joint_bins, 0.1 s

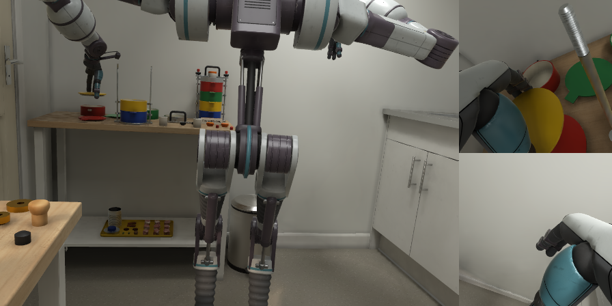R joints 77 73 -26 118 -110 88 -146, 650 -428 1158, 0 0 -100, 100 0 0, 119, tips 21 -14 152, 30 130 154, 6 130 155. L joints 57 104 -57 113 49 -37 67, 548 678 899, 2 4 -100, -90 -44 -4, 119, tips 21 22 146, 30 -138 149, 5 -138 150. Torso joints 442. Base. Camera -1186 60 1023, 98 -1 -20, 0 -100 7

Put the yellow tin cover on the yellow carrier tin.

128 128 128 128 128 128 128 255 128 128 128 128 128 128 128 128 128 129 133 135 132 138 124 121 254 128 128 128 128 128 128 128 128 128 128 128 128 128
